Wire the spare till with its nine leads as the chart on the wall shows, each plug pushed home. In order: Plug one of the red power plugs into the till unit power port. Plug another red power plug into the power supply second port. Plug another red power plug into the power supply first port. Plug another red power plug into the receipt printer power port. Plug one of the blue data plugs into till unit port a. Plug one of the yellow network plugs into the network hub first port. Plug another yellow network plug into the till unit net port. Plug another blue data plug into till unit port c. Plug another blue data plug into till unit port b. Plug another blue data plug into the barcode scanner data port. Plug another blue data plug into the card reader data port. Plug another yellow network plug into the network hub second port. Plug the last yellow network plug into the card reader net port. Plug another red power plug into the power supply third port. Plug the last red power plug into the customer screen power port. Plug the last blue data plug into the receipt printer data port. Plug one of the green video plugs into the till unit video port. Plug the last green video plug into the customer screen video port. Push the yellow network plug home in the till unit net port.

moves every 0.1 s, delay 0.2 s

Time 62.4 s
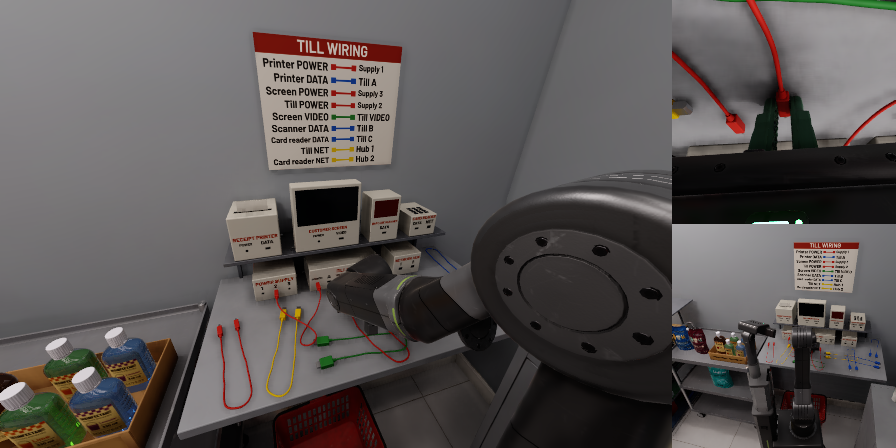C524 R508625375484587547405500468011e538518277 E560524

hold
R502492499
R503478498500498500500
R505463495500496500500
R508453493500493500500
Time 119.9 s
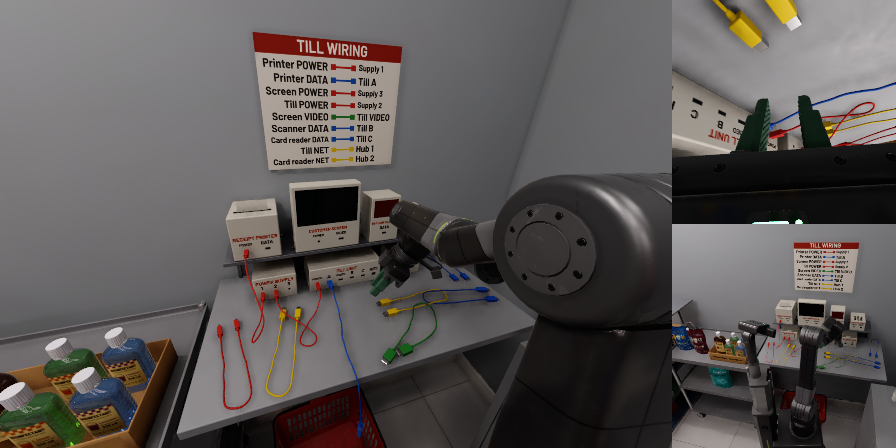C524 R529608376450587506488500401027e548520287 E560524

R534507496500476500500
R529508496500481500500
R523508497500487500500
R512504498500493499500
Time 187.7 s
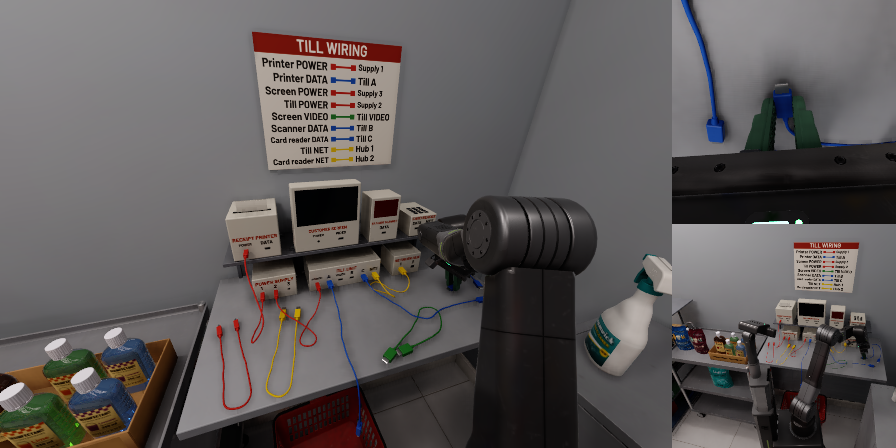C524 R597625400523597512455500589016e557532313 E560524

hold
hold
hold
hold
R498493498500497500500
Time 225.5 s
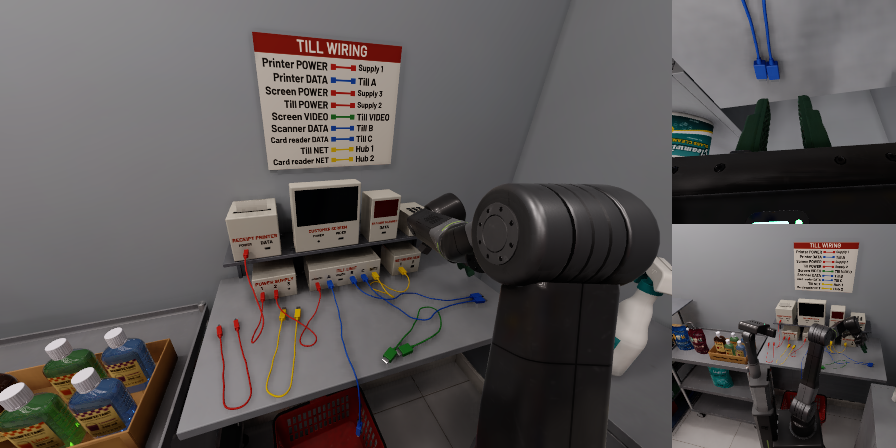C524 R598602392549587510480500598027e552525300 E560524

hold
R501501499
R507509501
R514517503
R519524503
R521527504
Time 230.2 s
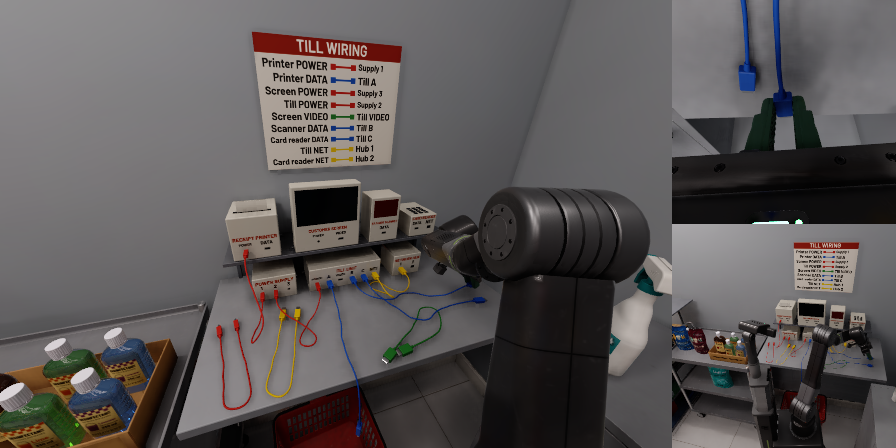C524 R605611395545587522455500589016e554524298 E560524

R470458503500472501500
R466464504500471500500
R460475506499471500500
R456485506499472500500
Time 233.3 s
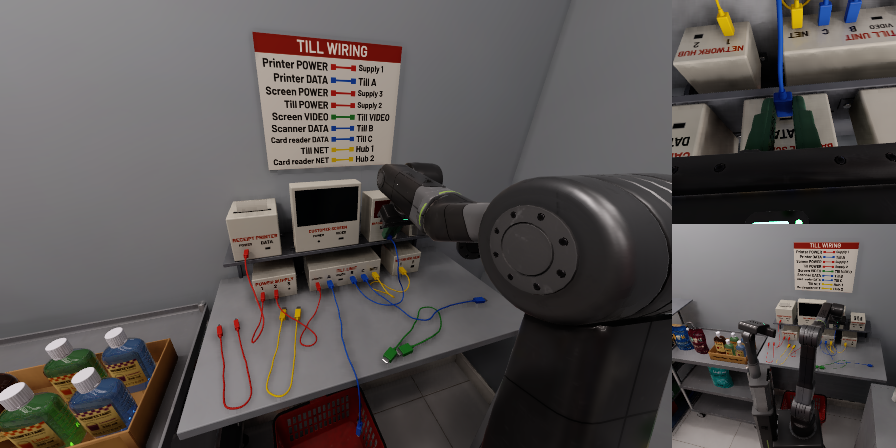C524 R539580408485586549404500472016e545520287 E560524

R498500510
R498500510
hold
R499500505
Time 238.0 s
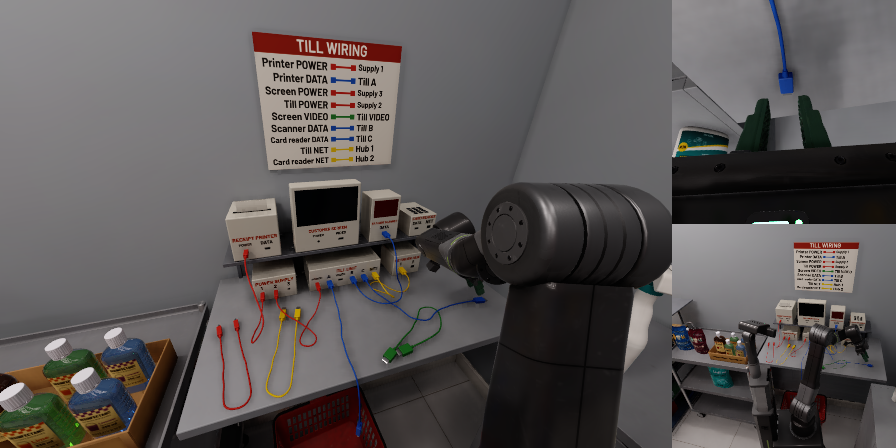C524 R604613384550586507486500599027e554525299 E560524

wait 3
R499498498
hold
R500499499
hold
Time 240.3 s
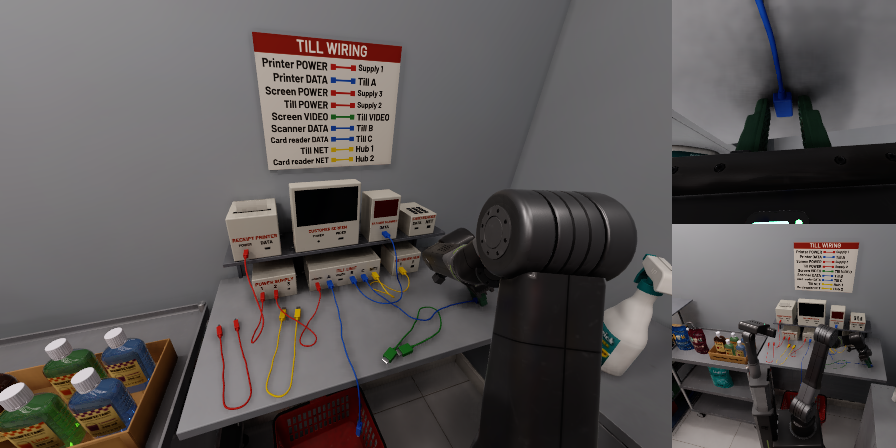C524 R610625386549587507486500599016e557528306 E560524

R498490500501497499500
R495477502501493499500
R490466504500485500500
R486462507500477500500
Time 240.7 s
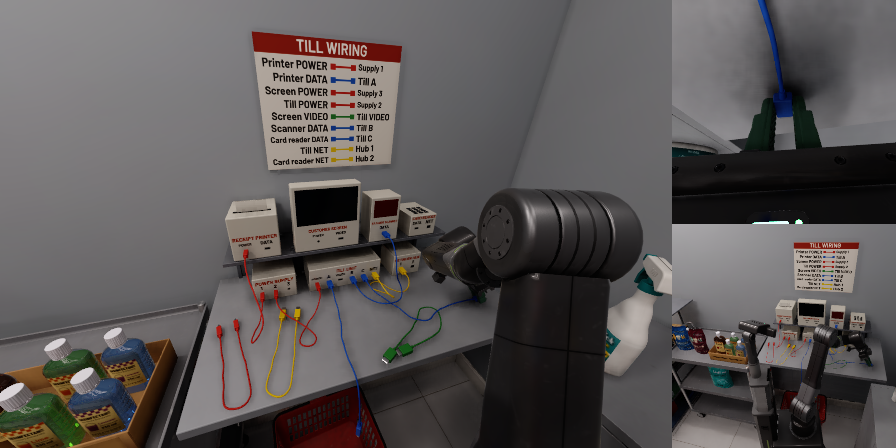C524 R610622386549586509482500598016e557528305 E560524

R484461509500473500500
R484464509500472500500
R483468510500471500500
R482472510500471500500
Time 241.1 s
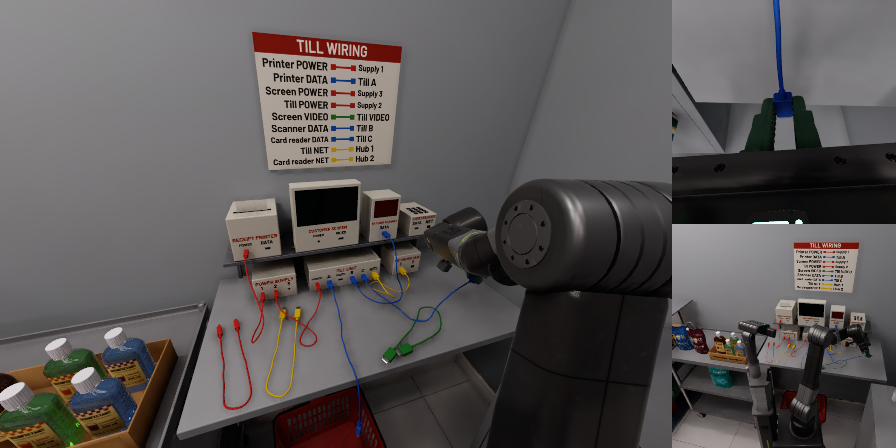C524 R603604390542586528445500583016e554522292 E560524

R480476511501471500500
R478481513501471500500
R476483515500471500500
R475486516500471500500
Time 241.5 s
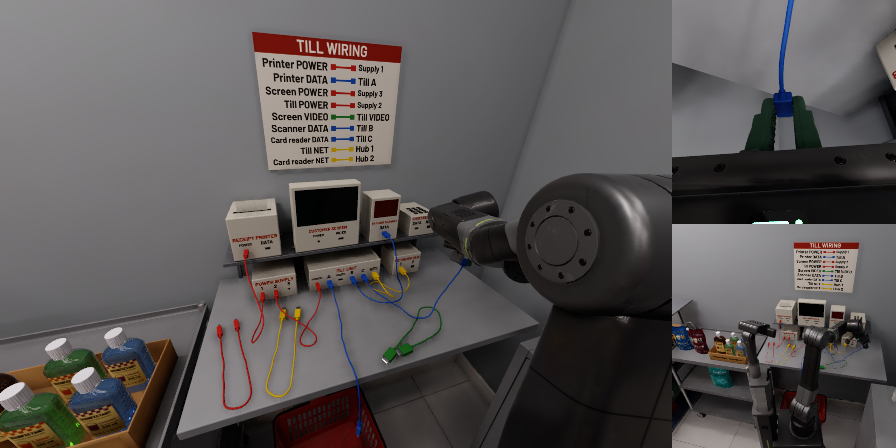C524 R594593396526586544414500551016e553520285 E560524

R474486516500471500500
R473486517500471500500
R471485519500472500500
R471483520501473501500
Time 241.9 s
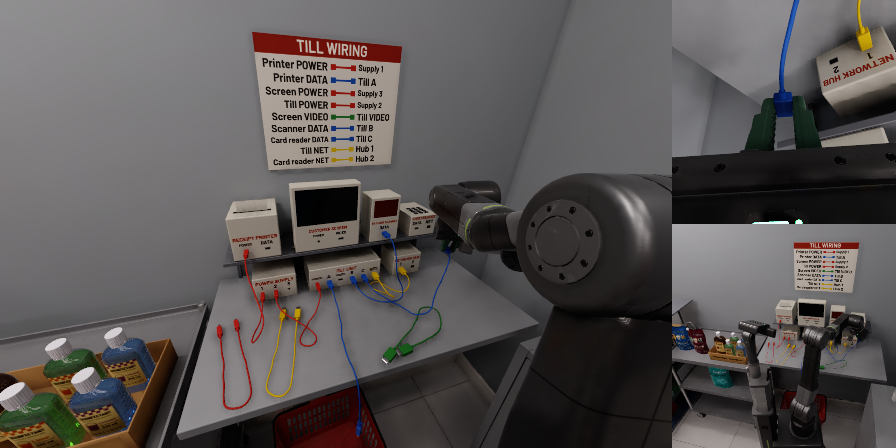C524 R582587404505586550400500510016e553520287 E560524

R474484518501477501500
R478487515500483500500
R486491510500490500500
R494495504
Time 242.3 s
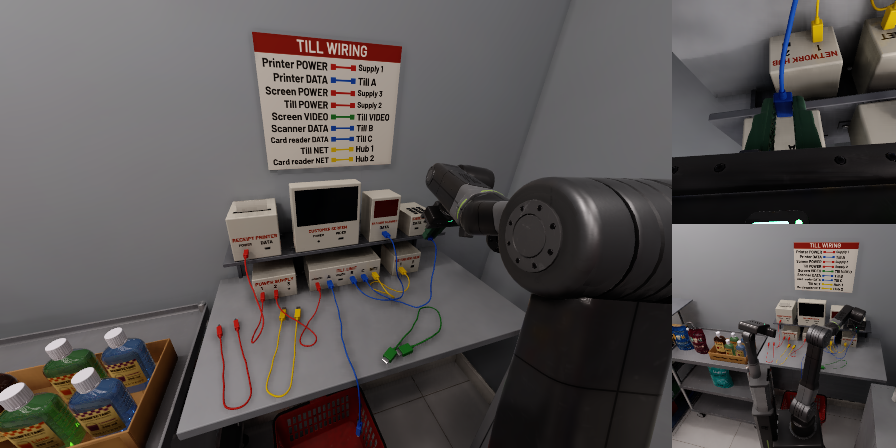C524 R571582411489586550402500478016e553522292 E560524

hold
hold
hold
R501500499500499500500
hold
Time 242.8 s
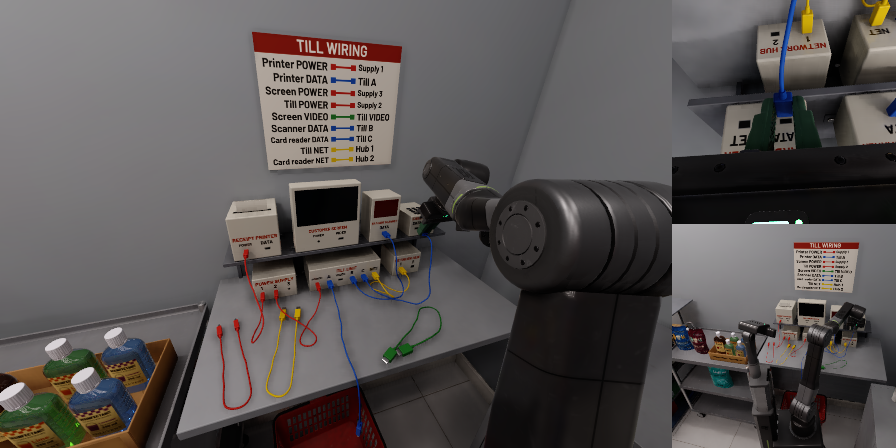C524 R569580413486586549404500472016e553523294 E560524

R499499502
R498499506
R498500507
R498499507
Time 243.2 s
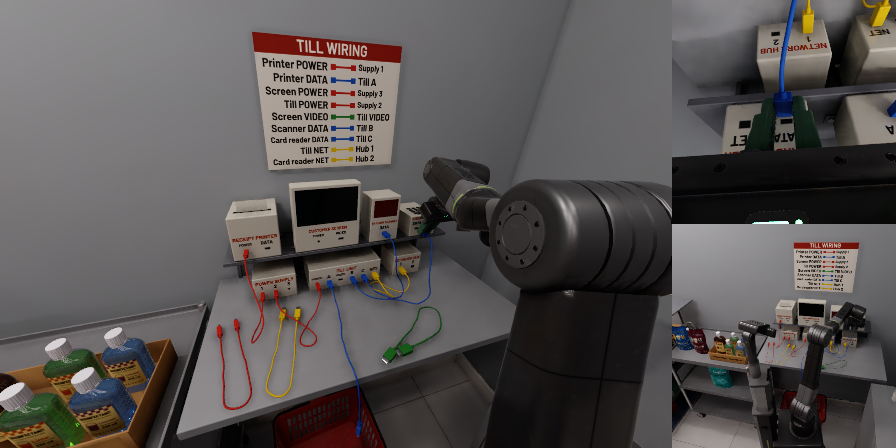C524 R568580414485586549404500471016e553523295 E560524

R498498506
R498499507
R498499509
R498500509
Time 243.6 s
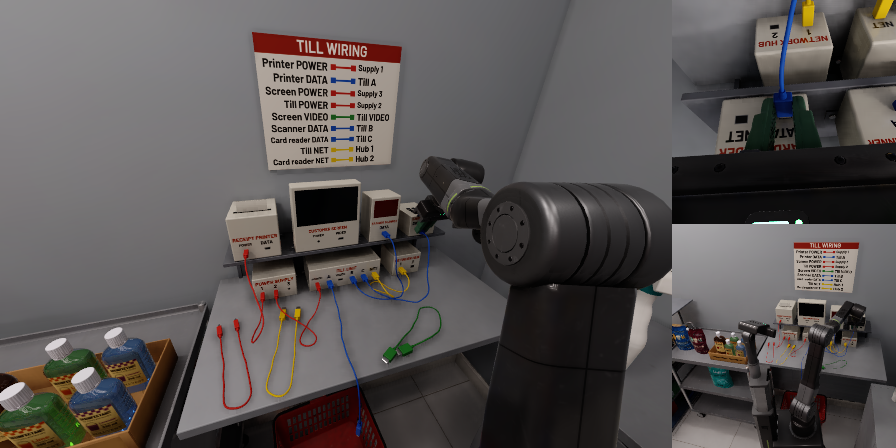C524 R568580417485586548404500471016e553524299 E560524

R498500508
R499500505
R500500503
R500500501
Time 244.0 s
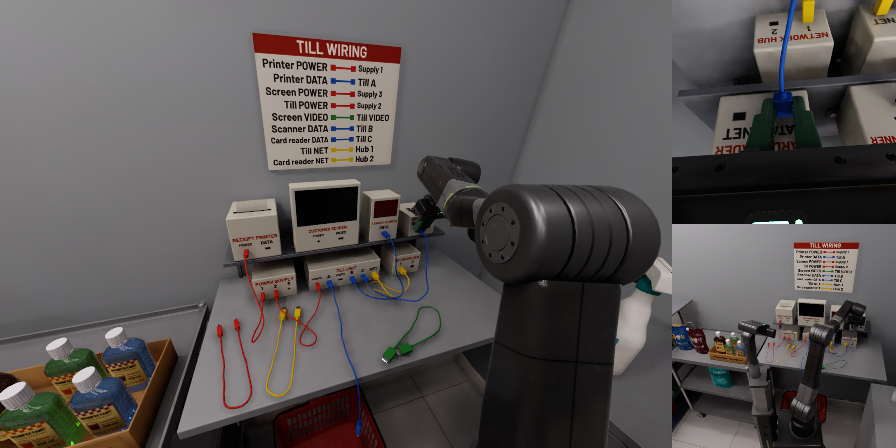C524 R567580419485587547404500471016e553525301 E560524

hold
R500499501
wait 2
R500499499500500500500
hold
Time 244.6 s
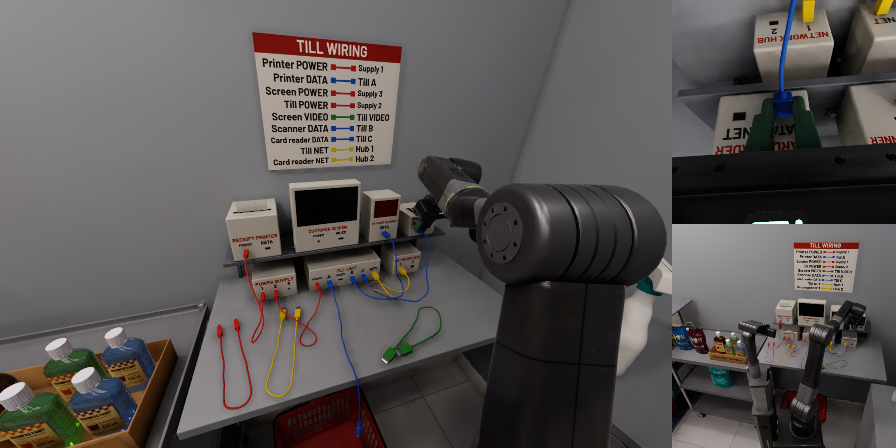C524 R567580418485586548404500471016e553525300 E560524

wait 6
R500499499500500500515
hold
hold
hold
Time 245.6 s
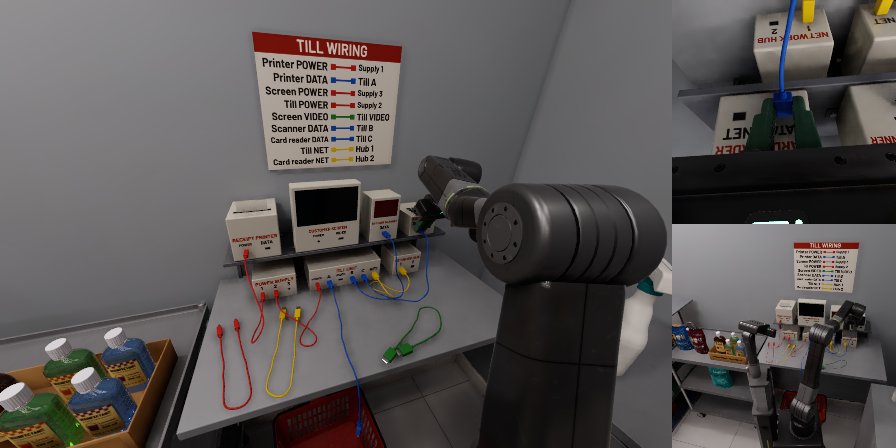C524 R567580418486587548404500471016e553525300 E560524

R500499498
R502493490501500500500
R503484479502501500500
R492483467
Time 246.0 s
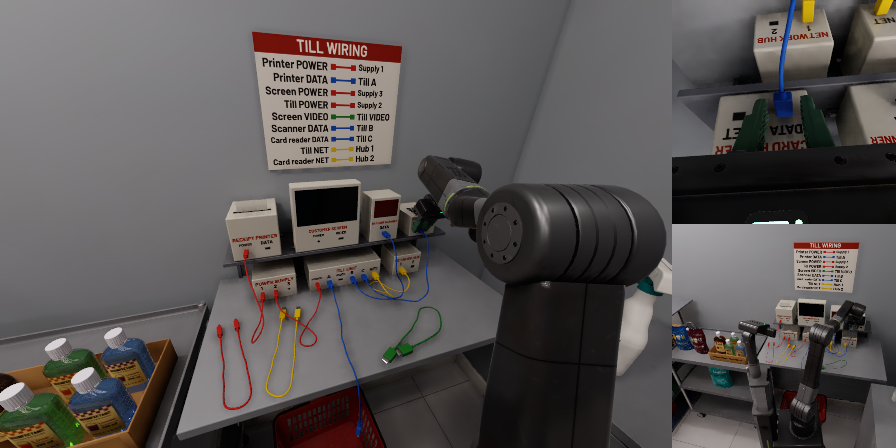C524 R567580418485587548404500471031e553525300 E560524

R474489459500499500500
R461497457
R455503460
R452507463500499500500
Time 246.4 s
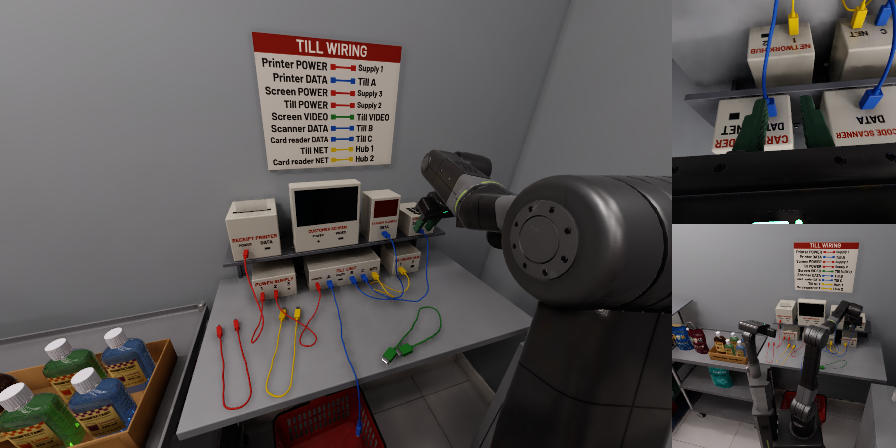C524 R563574405485586549404500472031e551520285 E560524

R450510466499498500500
R449512468499498500500
R449514470500498501500
R449515471500498501500
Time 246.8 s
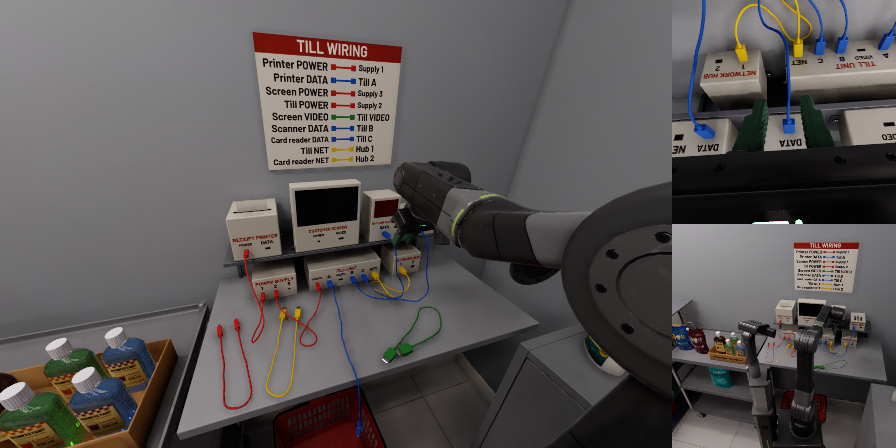C524 R542577389485586549405501470031e548516268 E560524

R448517473499498500500
R448519476499498500500
R448520477500498501500
R448522478500498501500
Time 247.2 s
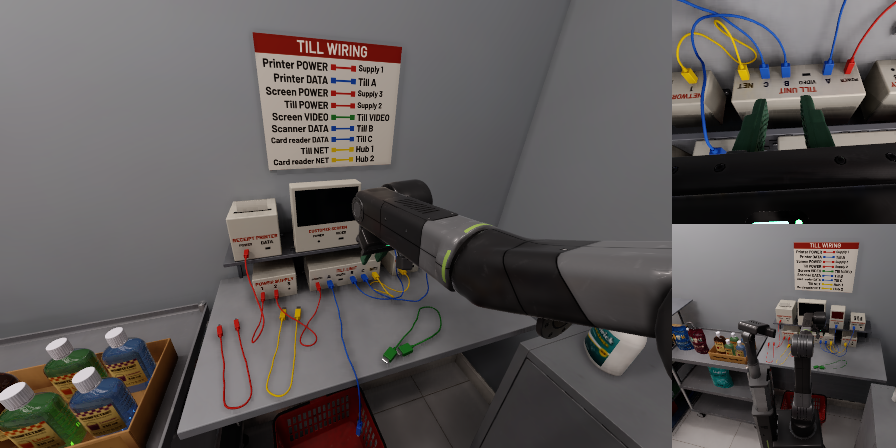C524 R519584376484586548405501468031e548516260 E560524

R449524479499498501500
R449526481499498500500
R450528482500498500500
R451528484500498501500
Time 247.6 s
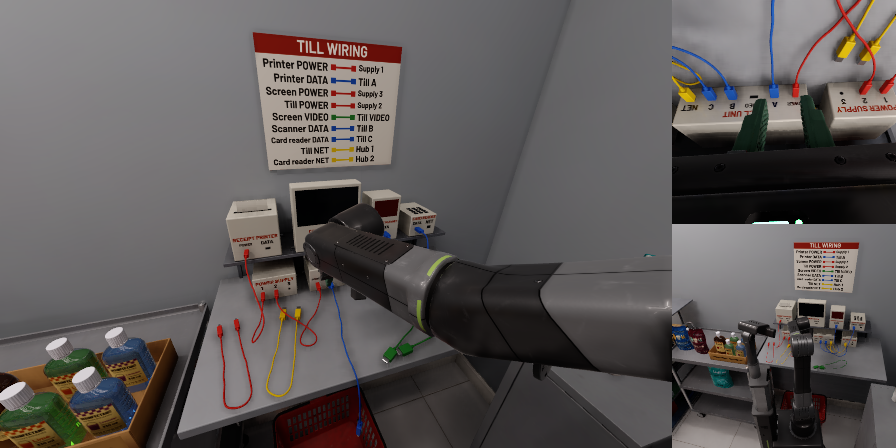C524 R493596365483586547406500465031e545516262 E560524

R454529485
R463526489
R473521493
R485512497
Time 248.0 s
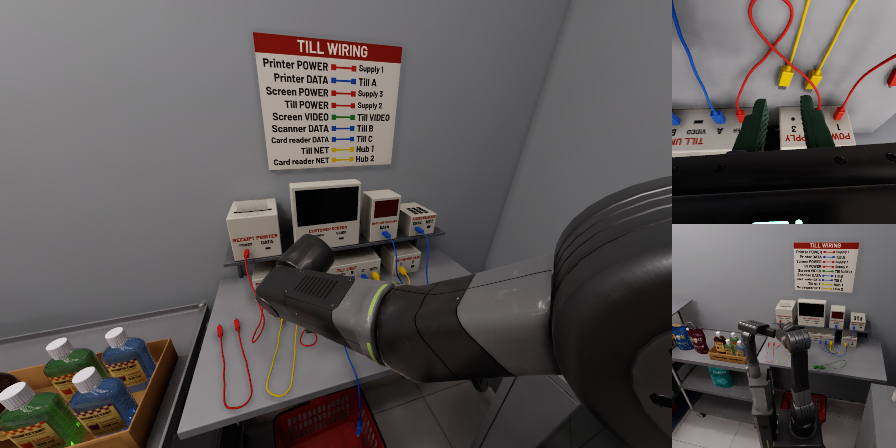C524 R472608358482586547407501463031e535517268 E560524

hold
R501500500500499500500
R502499500
hold
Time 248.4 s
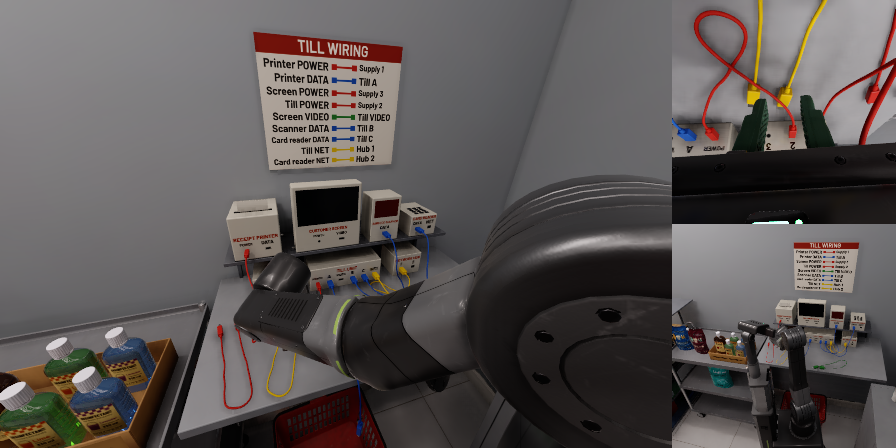C524 R466613357482586547407500463031e531518270 E560524

hold
hold
R502500500
R503500500
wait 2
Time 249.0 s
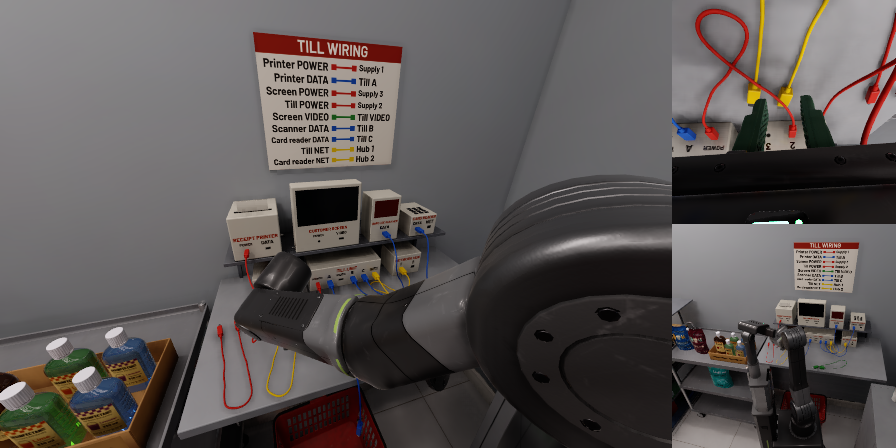C524 R466613357482586547407500462031e531518270 E560524

hold
R497507501
R493515501
R492520502
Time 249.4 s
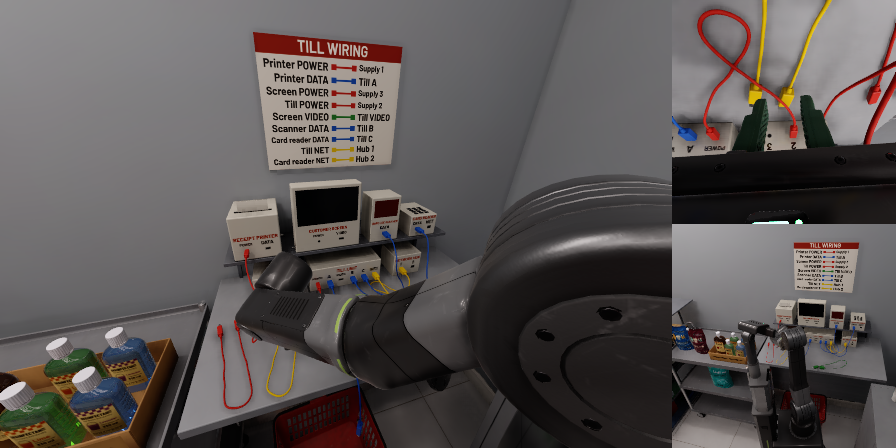C524 R466614357482587547407500462031e530518271 E560524

R494520503500501501500
R497517507
R499513513
R499507518
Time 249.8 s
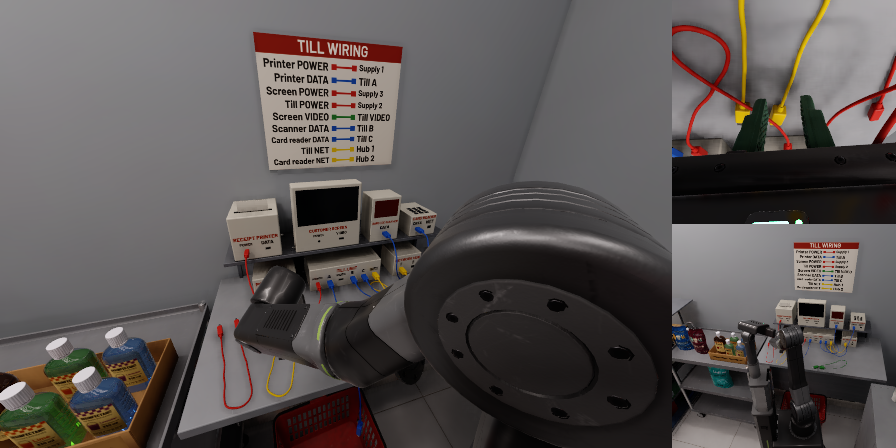C524 R463623359482586547407500463031e524520275 E560524

R498502520
R499499517
R500499513
hold
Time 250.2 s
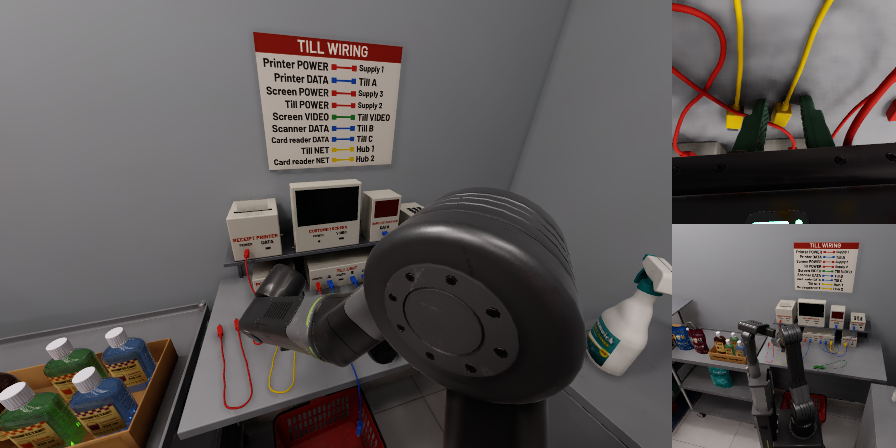C524 R462625367481587547407500463031e521523281 E560524

R501499502
hold
hold
R501499500500500500469
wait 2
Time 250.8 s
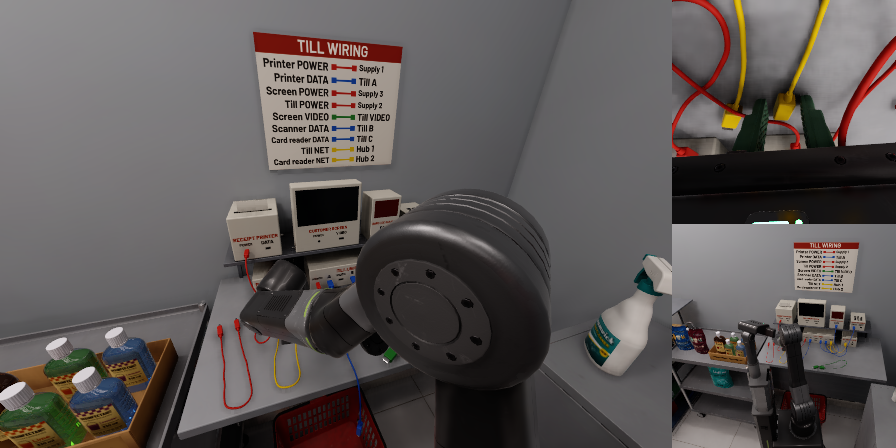C524 R461625369481587547407500463031e520523282 E560524

hold
hold
hold
R502500497
R506498483500502500500
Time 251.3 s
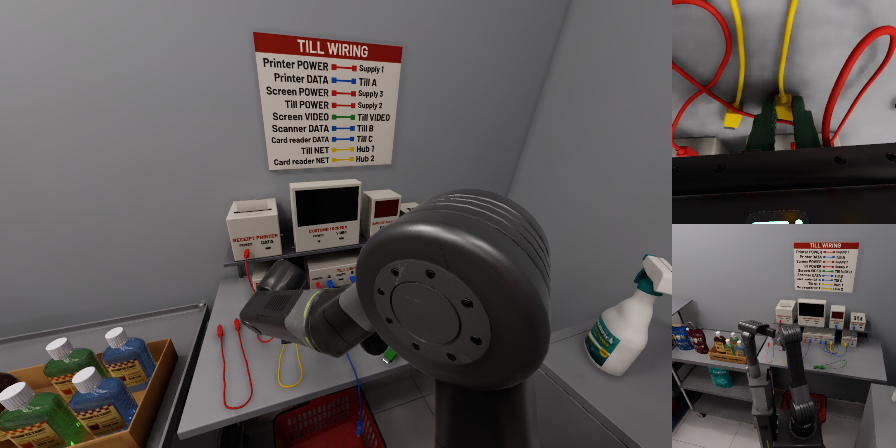C524 R461625369481586547407500463015e520523282 E560524

R511492469500504500500
R515474468500507500500
R519455475499510500500
R517442488499513500500
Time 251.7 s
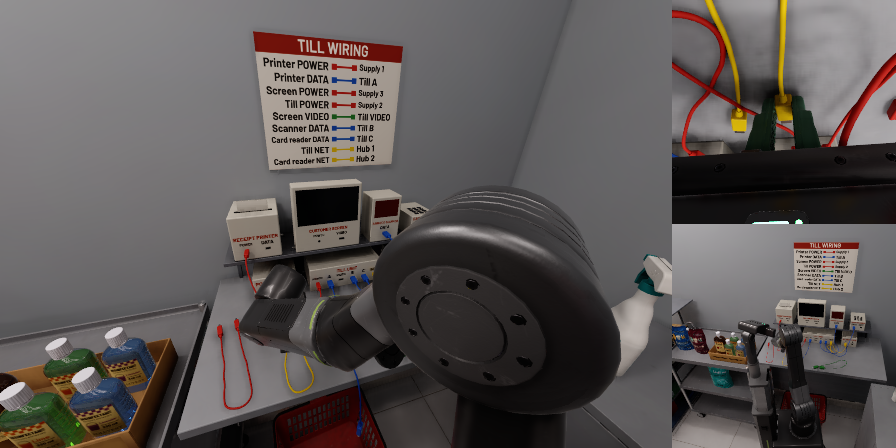C524 R465622360484586548405500468015e527520273 E560524

R514435498500515500500
R511433502500516500500
R510432503500516500500
R509431502501517499500
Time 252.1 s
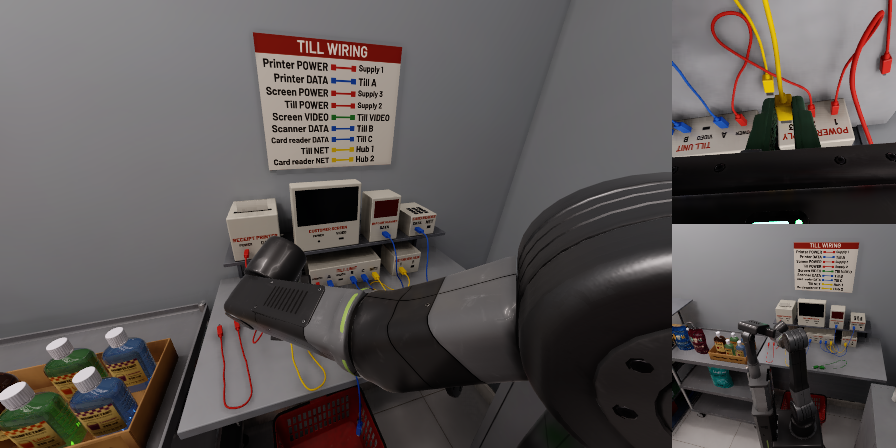C524 R470600356492586550401500484015e536517266 E560524

R508431500504518499500
R509432498511518498500
R509433496518518497500
R509435495522517495500
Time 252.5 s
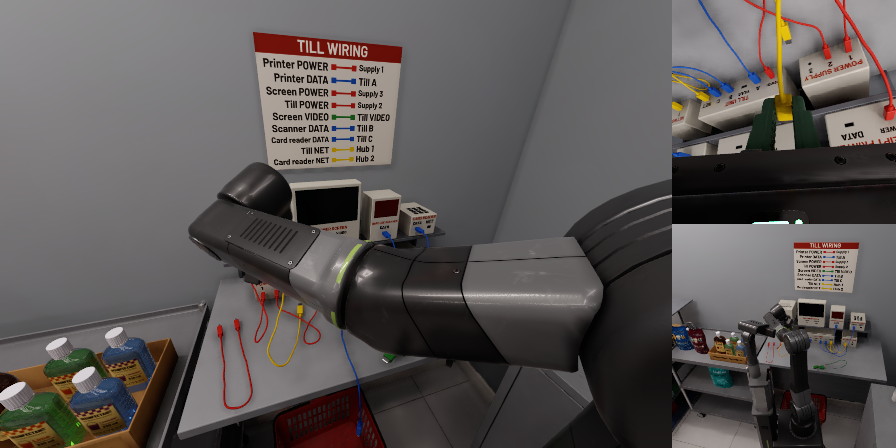C524 R474566356507584554401500513015e538516263 E560524

R508438495524516492500
R508440495525516490500
R507440495524515489500
R507437496522515488500
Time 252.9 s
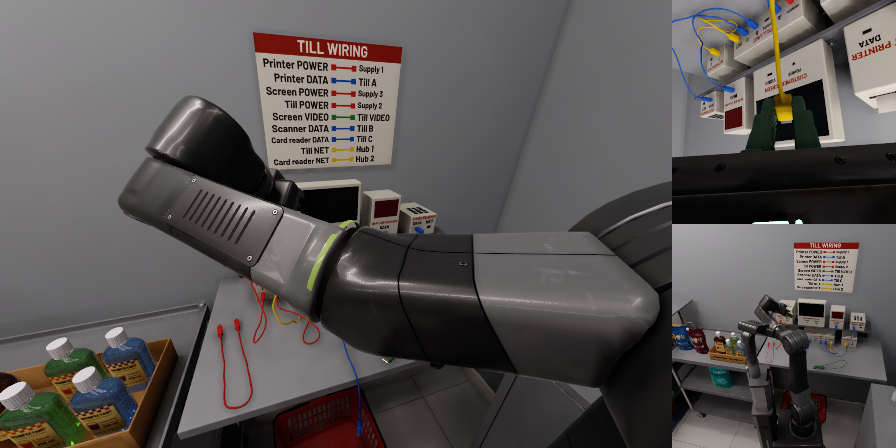C524 R478539354530561574407500537015e535517263 E560524

R506434497520515488500
R505434497514513491500
R505438498508511494500
R505450499504509497500
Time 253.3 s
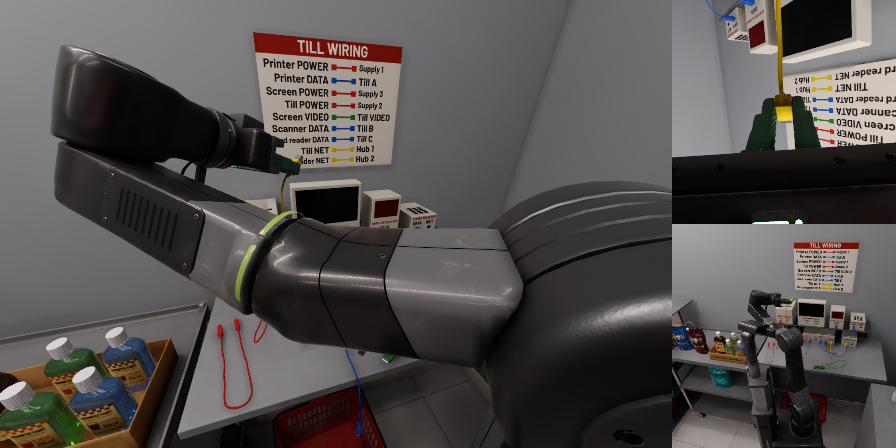C524 R480511353554531579417500556015e524519268 E560524

R504465500502506499500
R503481500
R503493500
hold
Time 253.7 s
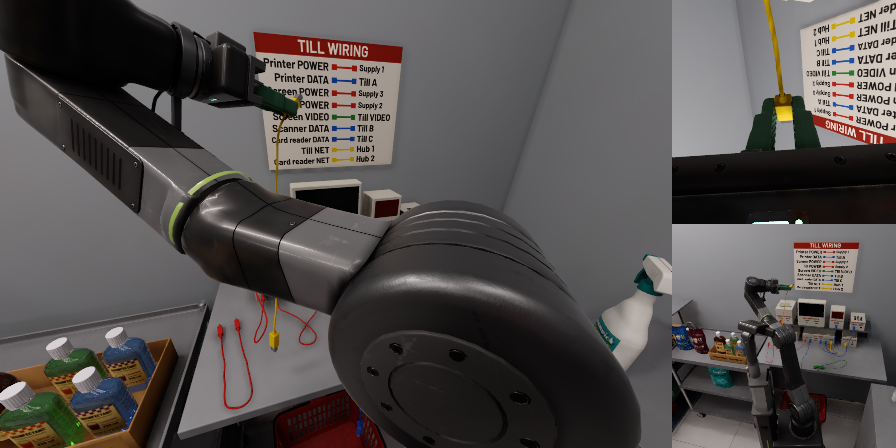C524 R481493352563525574424499565015e514523273 E560524

hold
hold
hold
hold
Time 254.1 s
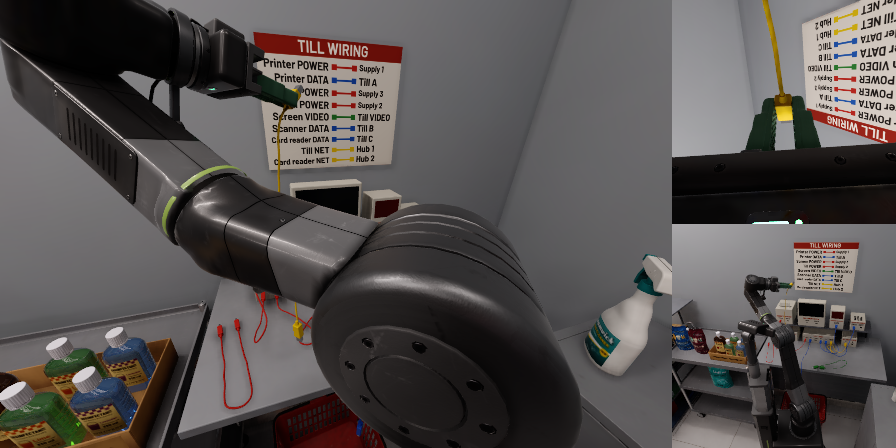C524 R481491352563524574424499565015e513524274 E560524

hold
hold
hold
hold
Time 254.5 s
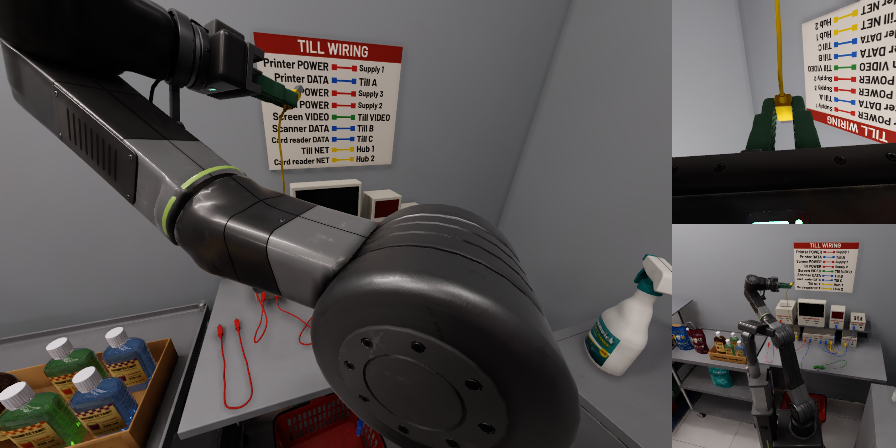C524 R481491352563525574424499565015e513524274 E560524

hold
hold
hold
hold
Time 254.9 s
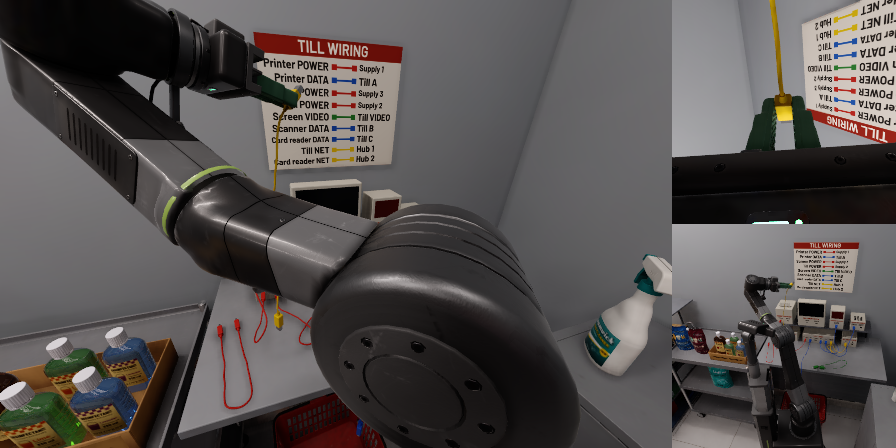C524 R481491352563525574424499565015e513524274 E560524

hold
hold
hold
hold
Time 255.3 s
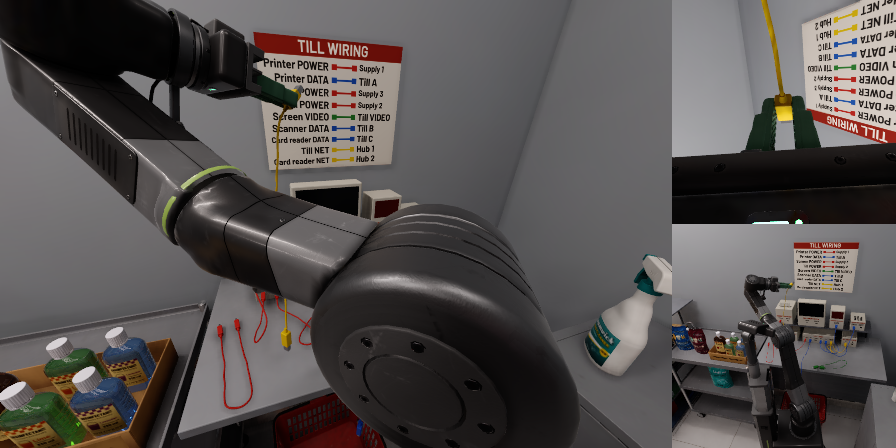C524 R481491352563525574424499565015e513524274 E560524

hold
hold
hold
hold
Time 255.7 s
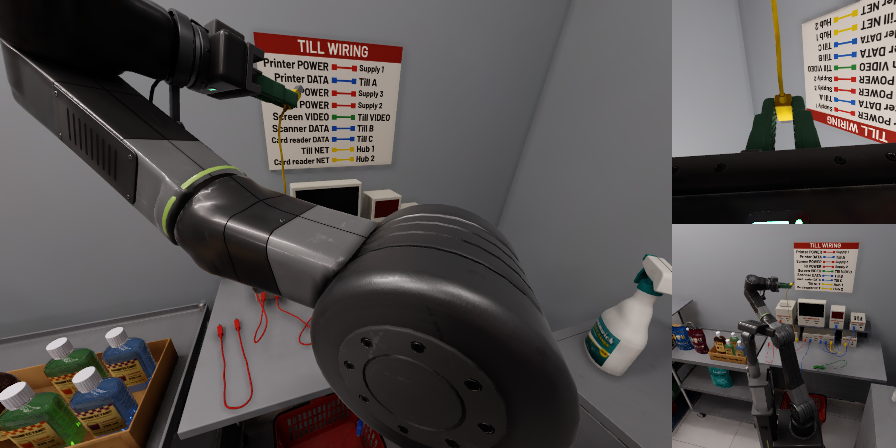C524 R481491352563525574424499565015e513524274 E560524

hold
hold
hold
hold
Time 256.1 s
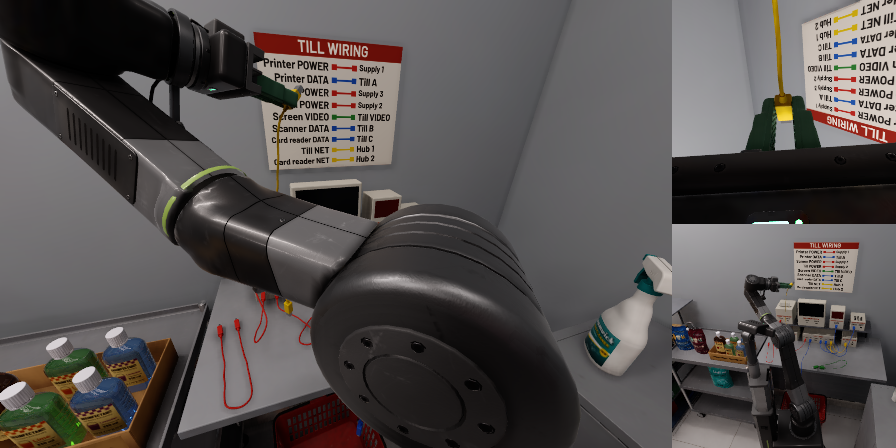C524 R481491352563525574424499565015e513524274 E560524

hold
hold
hold
hold
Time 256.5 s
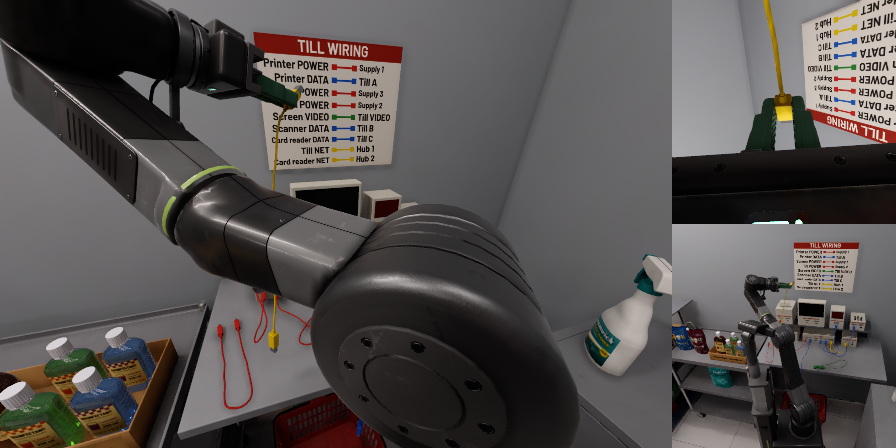C524 R481491352563525574424499565015e513524274 E560524

hold
hold
hold
hold
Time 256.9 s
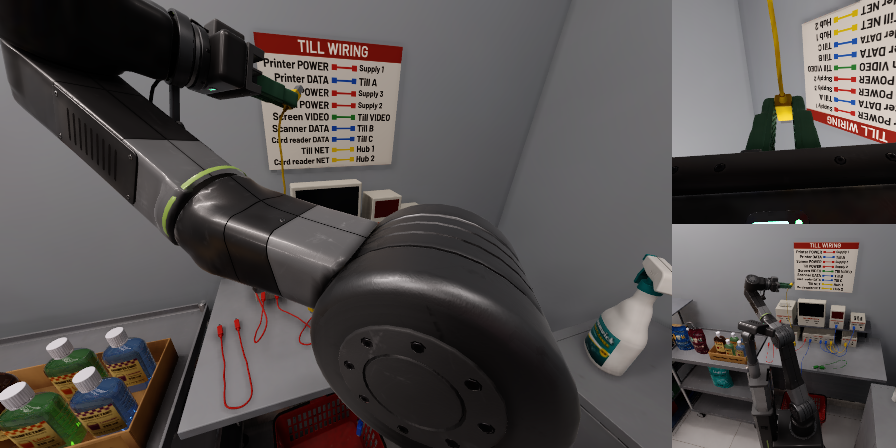C524 R481491352563525574424499565015e513524274 E560524

hold
hold
hold
hold
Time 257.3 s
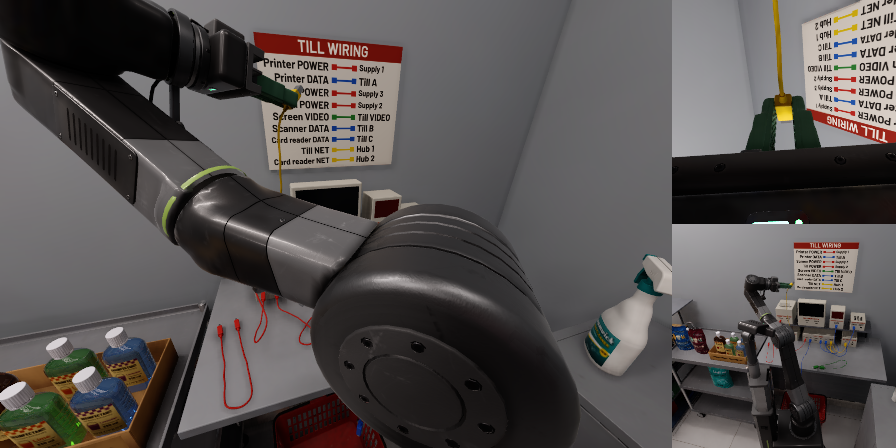C524 R481491352563525574424499565015e513524274 E560524

hold
hold
hold
hold
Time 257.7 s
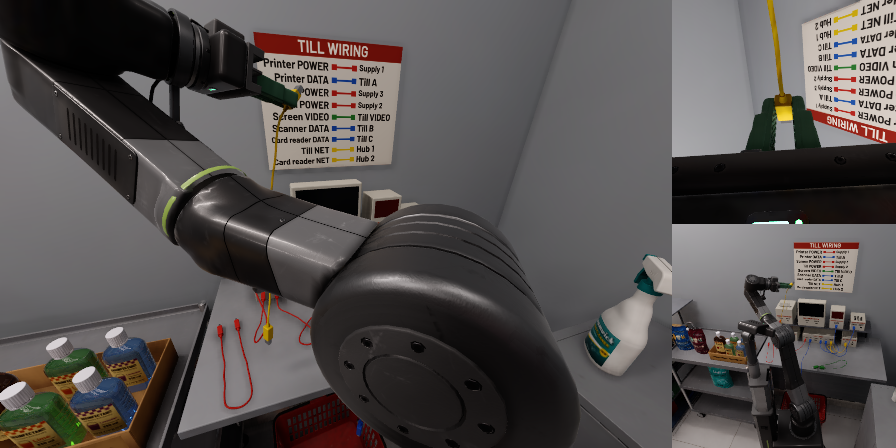C524 R481491352563525574424499565015e513524274 E560524

hold
hold
R503500500
R509501501499500500500
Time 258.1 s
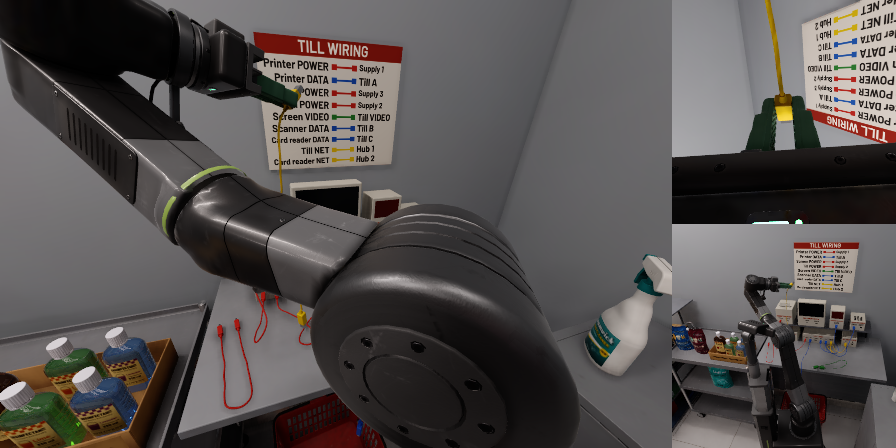C524 R481491352563525574424499565015e513524274 E560524

R516503503498500501500
R523505505496500504500
R527507506494500506500
R530508506493500507500
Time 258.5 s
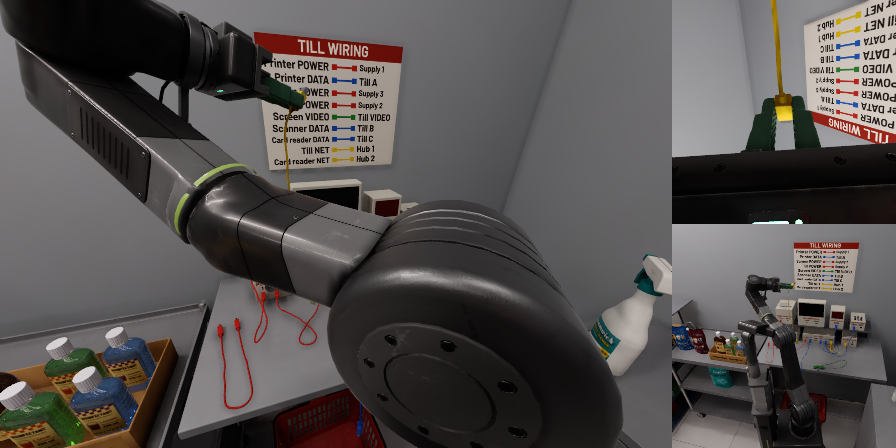C524 R485493353563527573424500565015e518522273 E560524

R530509506492500507500
R532510507492500507500
R533512507493500506500
R533513507493500506500
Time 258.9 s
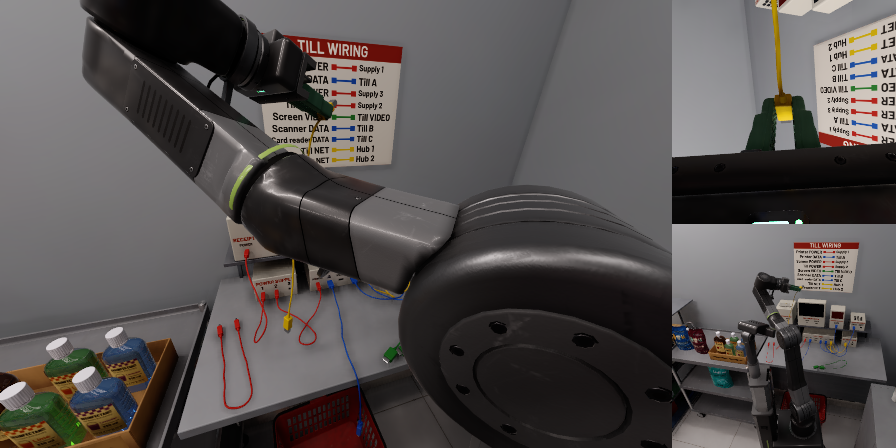C524 R498497357560541569424500565015e527519271 E560524

R532513507492500507500
R532512507491500508500
R530510506492500508500
R526508504493500507500
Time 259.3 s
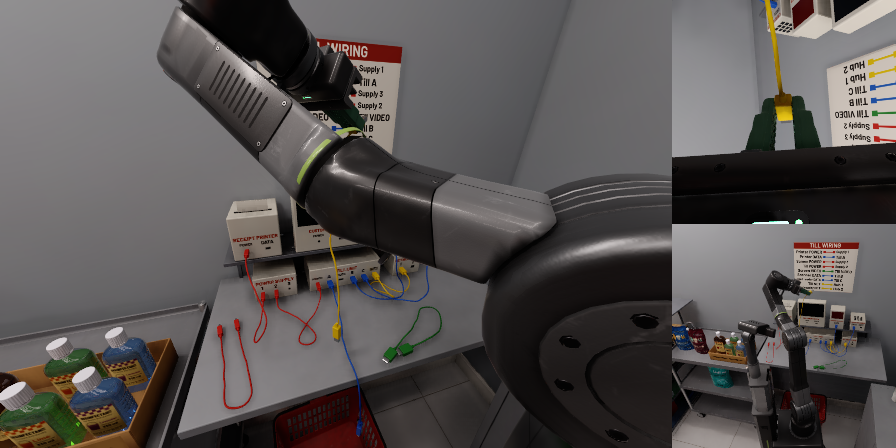C524 R511503360555554563424500565015e535517269 E560524

R521508503494500505500
R515508502496500503500
R510507501498500502500
R506503500
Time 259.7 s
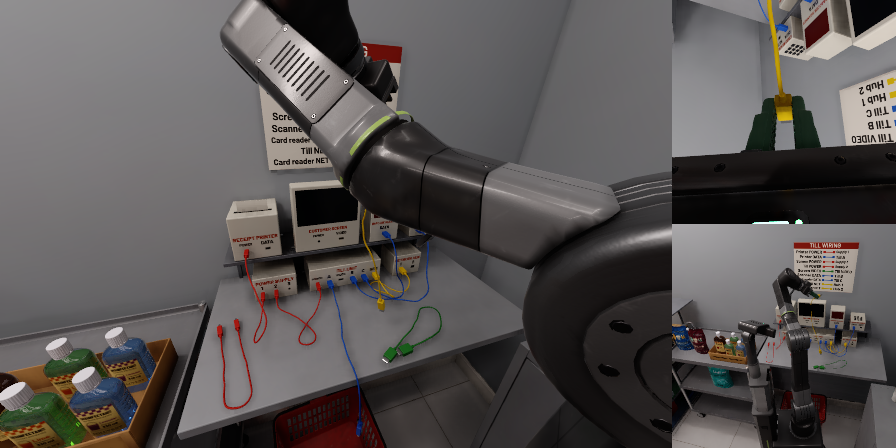C524 R521507363549565557424500566015e539517268 E560524

hold
R501500499
hold
hold
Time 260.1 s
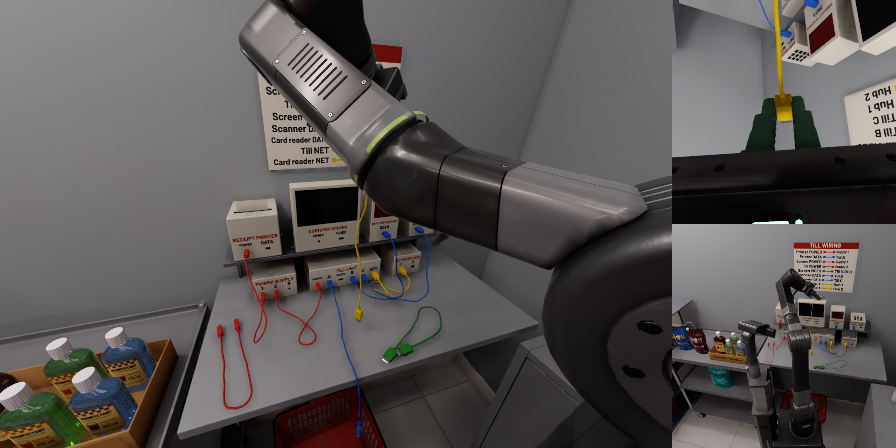C524 R523508363549567556424500565015e540517267 E560524

R501502499499500501500
R501504499
R502505500499500501500
R502505500499500501500
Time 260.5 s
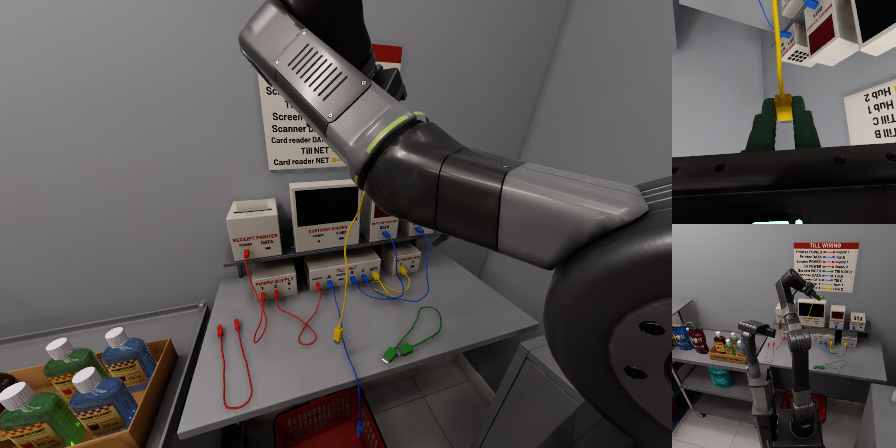C524 R523509363548568556424500565015e540517267 E560524

R502505499499500501500
R503505499499500501500
R503505499
R503505500
